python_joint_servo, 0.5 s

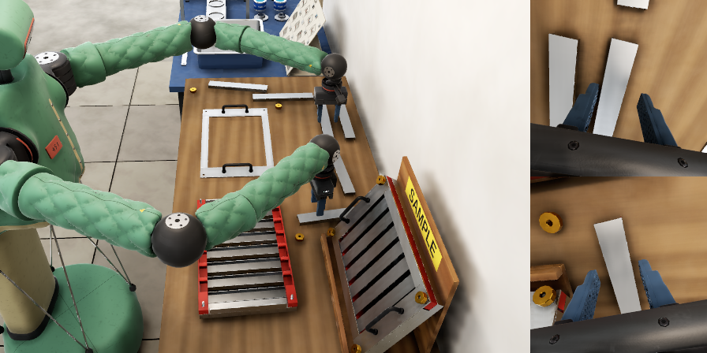R joints 94 28 -96 79 93 -86 39, 921 -104 59, 0 0 -100, -20 98 0, 48. L joints 93 37 -94 66 -87 88 -58, 990 335 68, 0 -1 -100, -100 -5 0, 48. Torso joints 579. Base. Camera 746 -1233 1154, 1 75 -66, 100 0 2
right.servo_j([1.634, 0.495, -1.674, 1.383, 1.627, -1.504, 0.684])
right.gripper.move(0.048)
left.servo_j([1.618, 0.653, -1.639, 1.155, -1.519, 1.540, -1.019])
left.gripper.move(0.048)
torso.move(0.579)
base.move(0.000, 0.000, 0.000)

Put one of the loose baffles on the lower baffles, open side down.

right.servo_j([1.634, 0.495, -1.673, 1.385, 1.628, -1.505, 0.685])
left.servo_j([1.610, 0.653, -1.642, 1.146, -1.528, 1.528, -1.027])
